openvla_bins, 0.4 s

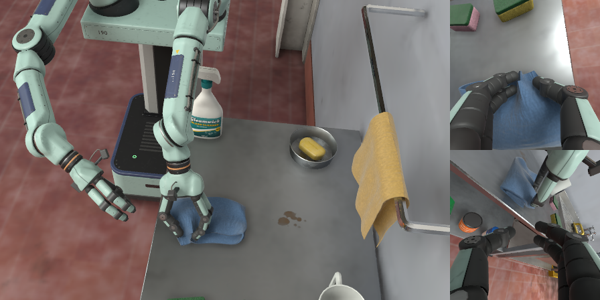R -268 158 1297, 74 66 11, 6 9 -99, 36, tips 0 -30 176, 15 29 178, -15 29 178. L -98 214 1276, 10 93 36, -98 4 18, 28, tips 0 26 176, 15 -22 178, -15 -27 178. Camera 2033, 5 -64 -77

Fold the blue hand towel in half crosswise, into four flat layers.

128 128 128 128 128 128 61 128 128 128 128 128 128 128 128 128 129 128 128 128 128 128 8 128 123 128 128 132 128 128 132 128
